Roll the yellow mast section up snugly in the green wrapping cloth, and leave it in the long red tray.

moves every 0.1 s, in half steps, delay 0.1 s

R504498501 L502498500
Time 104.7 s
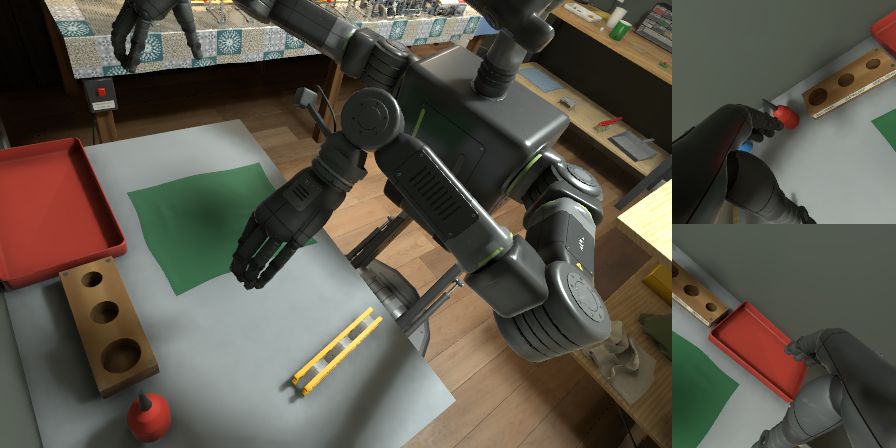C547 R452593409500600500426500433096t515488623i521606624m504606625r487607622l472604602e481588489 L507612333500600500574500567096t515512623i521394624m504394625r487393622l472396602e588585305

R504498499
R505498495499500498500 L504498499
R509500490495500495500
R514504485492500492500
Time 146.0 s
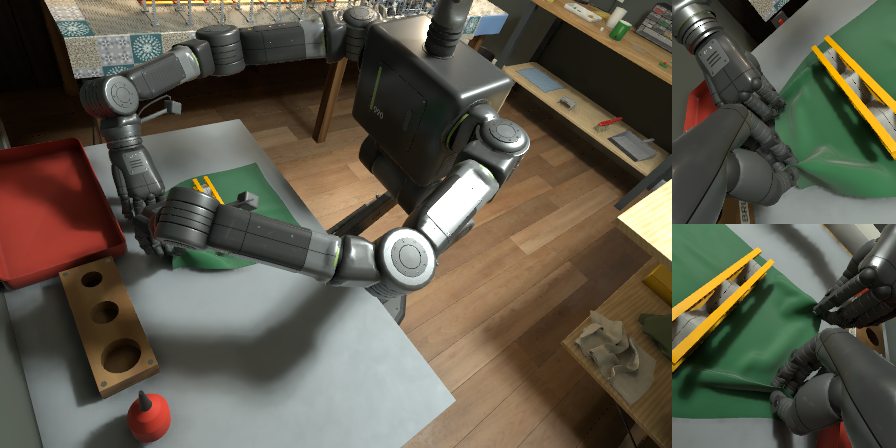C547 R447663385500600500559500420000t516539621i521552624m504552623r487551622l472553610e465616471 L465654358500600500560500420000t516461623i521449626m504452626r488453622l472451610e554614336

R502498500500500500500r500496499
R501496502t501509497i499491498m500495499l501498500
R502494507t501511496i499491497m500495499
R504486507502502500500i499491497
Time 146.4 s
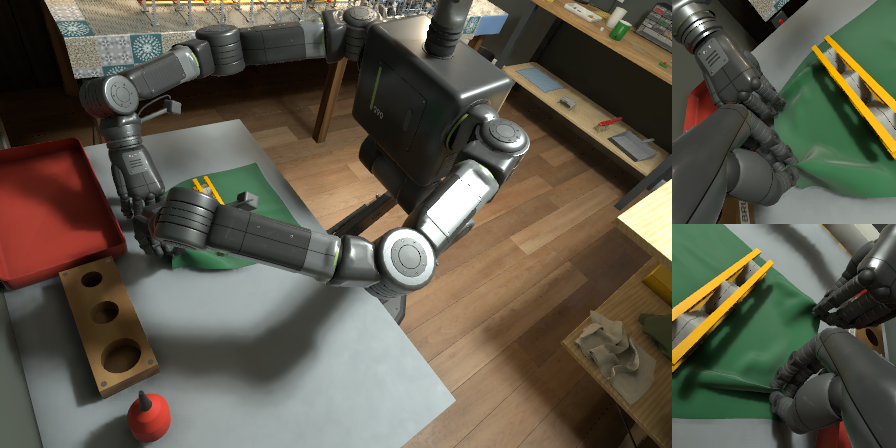C547 R447663385500600500559500420000t516538622i521551625m504549624r487547621l472550610e465616471 L465654358500600500560500420000t516461623i521449626m504452626r488453622l472451610e554614336

R509476506t501513496i499490497m501495499
R511468505m501495498
R511466505i499490496m501495498
R509470504t501515495i499489496m500494498
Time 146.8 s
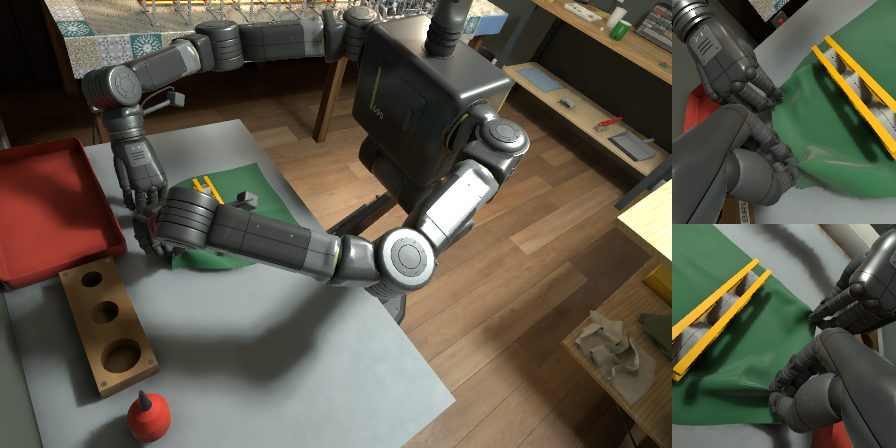C547 R449657386500600501559501419000t516537623i521550625m504547625r487547621l473549610e464614474 L465654358500600500560500420000t516461623i521449626m504452626r488453622l472451610e554614336

R507478504
R505488503t501516495
Rt501517494i498489495
hold
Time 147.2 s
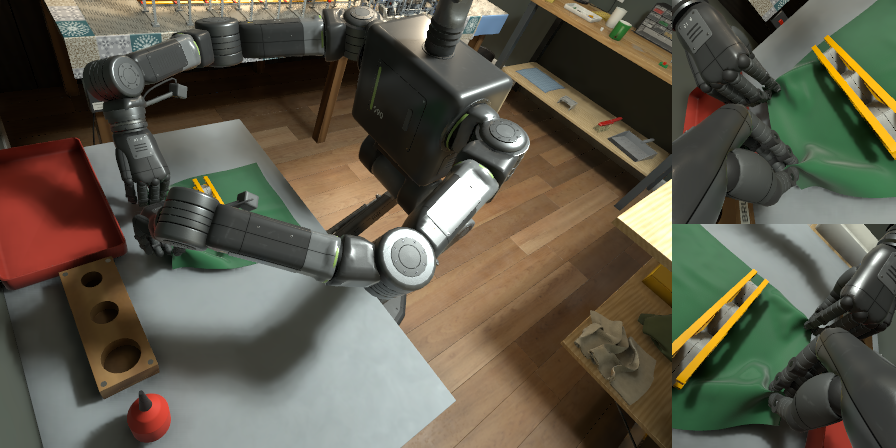C547 R450654387500600501559501419000t516537624i521549625m503546625r487547621l473549610e463613474 L465654358500600500560500420000t516461623i521449626m504452626r488453622l472451610e554614336

hold
Rt502517494
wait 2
R505494503497500503500 L507494504497500503500
R511492507494500509500 L515492508494500509500
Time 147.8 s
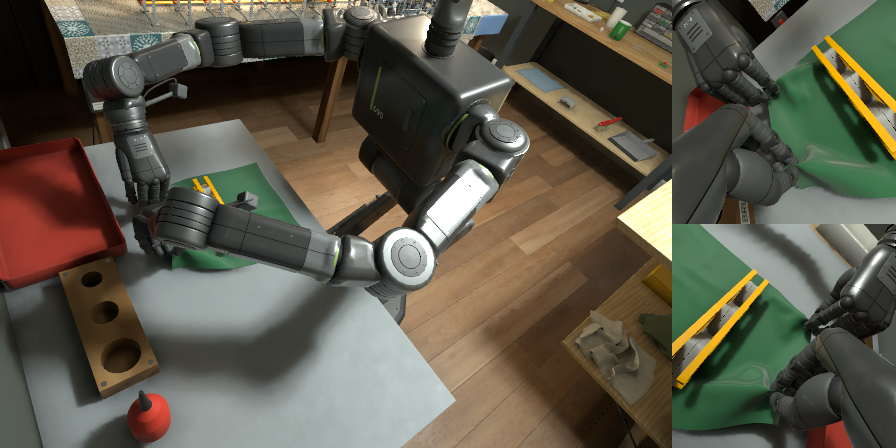C547 R450654387500600501559501419000t515538623i519550625m503547626r487547621l473549610e463613475 L465654358500600500560500420000t516461623i521449626m504452626r488453622l472451610e554614336

R517486513488500515500 L525486515488500515500
R525482517484500523500 L532482521484500521500
R530478520481500526500 L537480524481500526500
R533480523479500528500e497498567 L541480527480500528500
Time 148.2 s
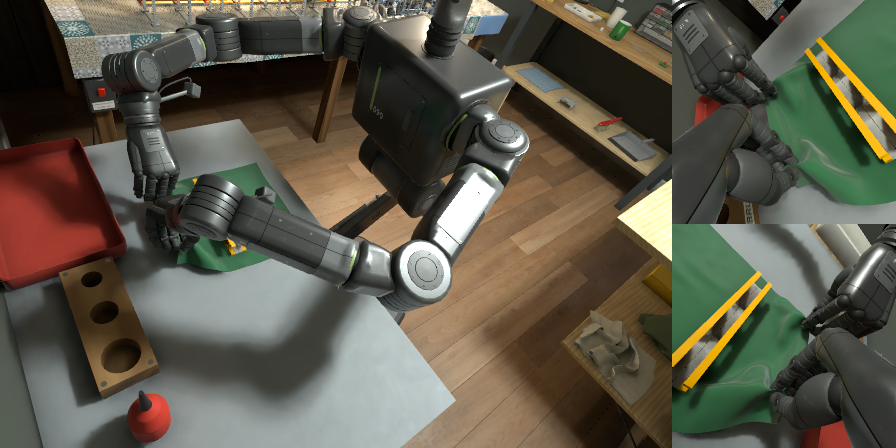C547 R453651389486599491559501419000t515538623i519550626m503547626r487547621l473549610e462614487 L470651361487599490560500420000t516461623i521448626m504452626r488453622l472451610e564615329

R533482523479500528500 L541482527480500528500
R535484523479498528500 L539484526480502528500
R535488523480498528500 L539490524480502528500
R535490523480500528500 L539490524479500528500
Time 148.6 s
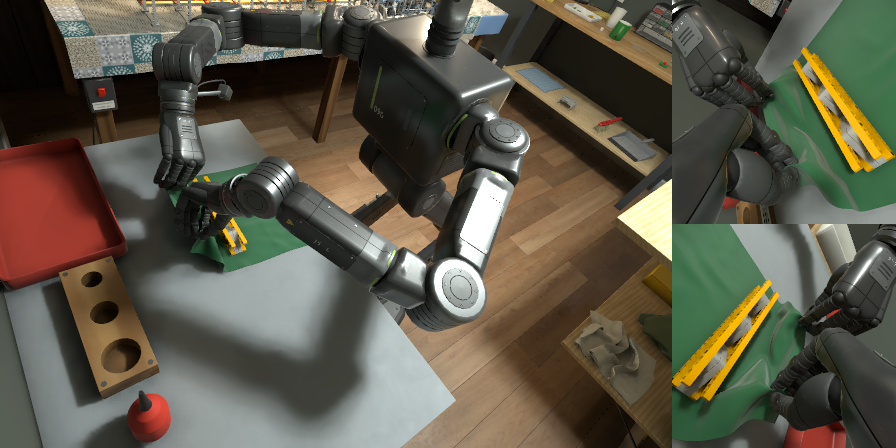C547 R459648393469592478559500419000t515538623i519550625m503547626r487547621l473549610e462614497 L476648366469592477560500420000t516461623i521449626m504452626r488453622l472451610e573615325

R537492524479500528500 L539492524479500528500
R539496526479500528500 L537494526480500528500
R539500526480500528500 L537502526480500528500
R537506524480500528500 L537506524479500528500
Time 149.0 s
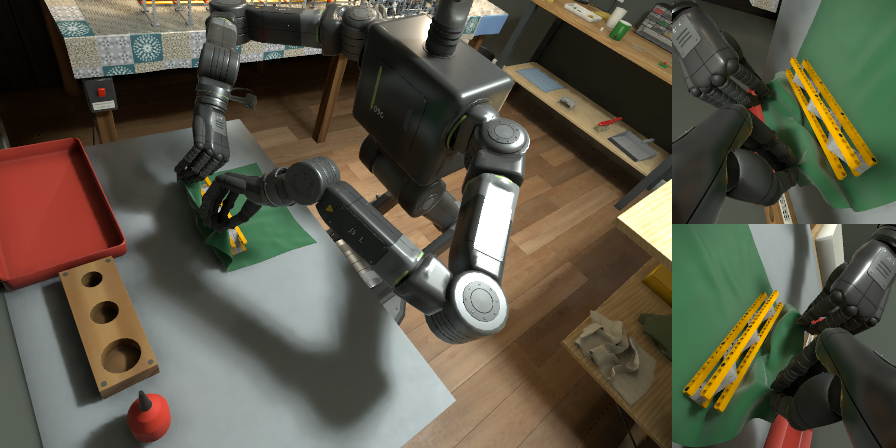C547 R466646397451579464559500419000t515538623i519550625m503547626r487547621l473549610e464616509 L484646370451580464560500420000t516461623i521449626m504452626r488453622l472451610e582618322

R535510523481500526500 L537508524479500526500e529530501
R534510521481500524500 L534508521481500524500e526530503
R525506517487500519500 L525508517487500519500
R516504510493500513500 L516504510491500512500
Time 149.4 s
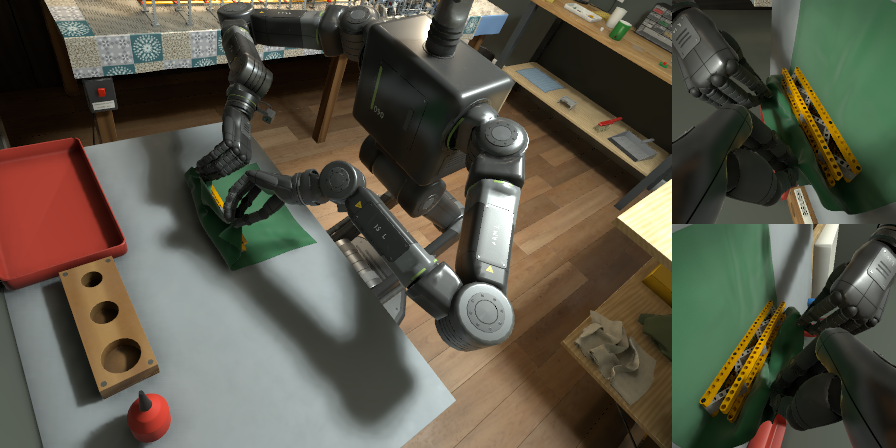C547 R473648402437563454559500419000t515538623i519550625m503547626r487547621l473549610e468622517 L490647375437563454559500420000t516461623i521449626m504452626r488453622l472451610e588624323

R507500504497500505500 L507500504
hold
hold
hold
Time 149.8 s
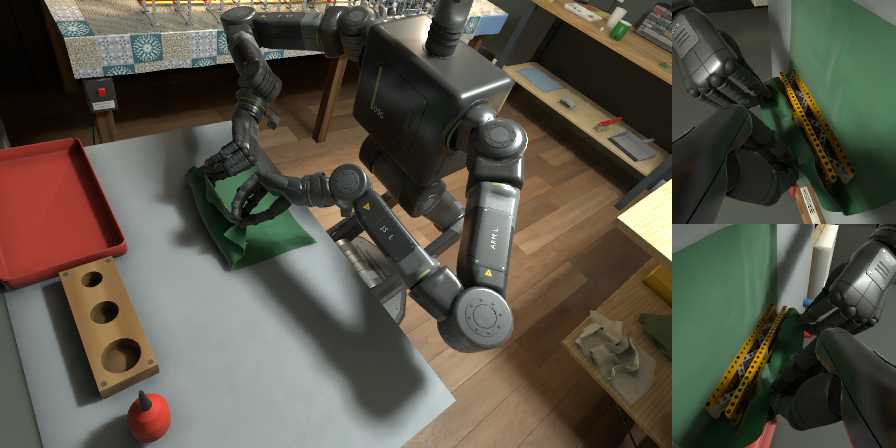C547 R474648403434558452559500419000t515538623i519550625m503547626r487547621l473549610e470625519 L492648376434558451559500420000t516461623i521449626m504452626r488453622l472451610e590627323

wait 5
Rt502513495i501491496m501498498r500503501l499502500 Lt500488496i499508497m500503498r499497500l499498500
Rt501498500i502506501m500512501r499513502l497514502 Lt499503499i500494500m499489500r499485502l498489502
Rt500481501i501523501m500523501r498528502l498526501 Lt499519501i501479501m499471502r499475501l498476501
Rt500475501i500524500m500529500r500526500l501527500 Lt499526501i500476500m500472500r500469500l500474500
Rt500479501i500523499m501520499r501516499l502516499 Li500482499r501480499
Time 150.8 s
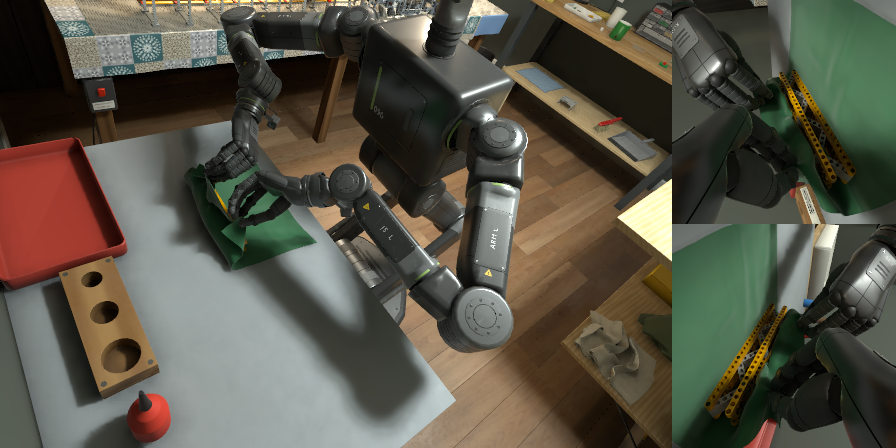C547 R474648403434558452559500419009t515534624i521557626m503558626r486560623l470563611e470625519 L492648376434558451559500420009t515465623i521442626m503440626r486440623l470439611e590627323

Rm501512499r502510498l502509498 Li500488499m501492498r501490499l501490499
Rl501505499 Ll502494499
hold
Rr500501500 Li500499500m500499500
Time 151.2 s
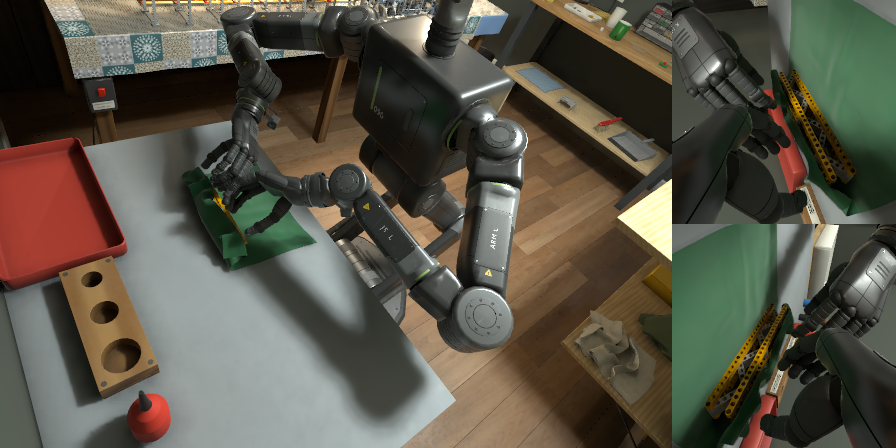C547 R474648403434558452559500419051t515514625i521580625m504580625r487580621l472581610e470625519 L492648376434558451559500420051t515487624i521421626m504421625r487419622l471419610e590627323

hold
R500492500500500498500 L500494500502502499500
R498484501504502493500 L498486500506502493500
R489474501510506486500 L491474496510504486500
